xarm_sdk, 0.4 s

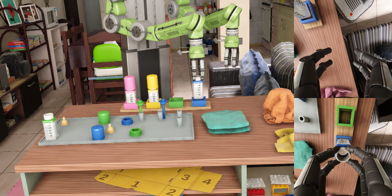R 466 57 150, 1 0 -100, -93 37 0, 15, tips 19 -16 146, 18 15 146, -18 14 147, -18 -14 146. L 442 262 171, -5 0 -100, -74 67 3, 57, tips 18 36 146, 18 -37 146, -18 -37 147, -18 37 147. Base. Camera 1964 -746 594, -90 32 -30, 36 93 -8
right.set_servo_cartesian([465.9, 57.4, 150.4, -179.8, 0.3, -111.9])
right.set_gripper_position(102)
right.move_thumb(18.7, -15.6, 146.3)
right.move_index(18.4, 15.5, 145.8)
right.move_middle(-18.4, 13.8, 146.6)
right.move_ring(-18.4, -14.2, 146.0)
left.set_servo_cartesian([442.4, 261.8, 170.8, 178.2, -1.9, -132.2])
left.set_gripper_position(381)
left.move_thumb(18.2, 35.9, 146.5)
left.move_index(18.4, -36.7, 146.2)
left.move_middle(-18.4, -36.6, 146.6)
left.move_ring(-18.4, 36.7, 146.6)
base.move(0.0, 0.0, 0.0)

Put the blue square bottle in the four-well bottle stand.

right.set_servo_cartesian([465.3, 57.4, 142.7, -179.8, 0.2, -112.4])
right.set_gripper_position(4)
right.move_thumb(17.7, -0.8, 140.0)
right.move_index(21.4, -2.5, 138.8)
right.move_middle(-15.4, -6.2, 138.6)
right.move_ring(-15.4, 3.5, 138.1)
left.set_servo_cartesian([446.1, 262.5, 176.9, 178.7, -1.3, -132.2])
left.set_gripper_position(385)
left.move_middle(-18.4, -36.3, 146.6)
left.move_ring(-18.4, 36.5, 146.6)
base.move(0.1, 0.1, 0.0)
